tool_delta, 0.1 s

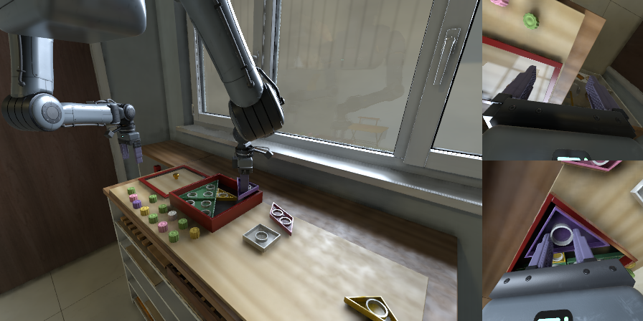R 14 377 745, -1 100 0, 4 0 -100, 39. L -497 335 933, 0 100 0, -84 0 55, 94. Base. Camera 1206, 0 35 94, 100 -1 0

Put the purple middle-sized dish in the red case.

R500492505500501501490 L500499500500500500500 B500500500
